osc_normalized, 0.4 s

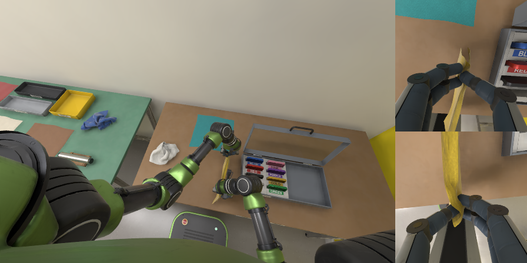R 284 -76 985, 0 0 -100, -2 -100 0, 0, tips 0 -7 144, 12 2 146, -12 4 146. L 501 -85 986, 0 0 -100, -2 -100 0, 0, tips 0 6 142, 12 -6 144, -12 -5 144. Base. Camera 100 12 1825, 52 10 -85, 19 -98 0

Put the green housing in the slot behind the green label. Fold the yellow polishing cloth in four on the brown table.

[0.001, -0.001, 0.002, 0.000, 0.000, 0.000, 1.00, 0.000, 0.000, 0.000, 0.000, 0.000, 0.000, 0.000, 0.000, 0.000, 0.000, -0.002, 0.003, 0.000, 0.000, 0.000, 1.00, 0.000, 0.000, 0.000, 0.000, 0.000, 0.000, 0.000, 0.000, 0.000, 0.000, 0.000, 0.000]
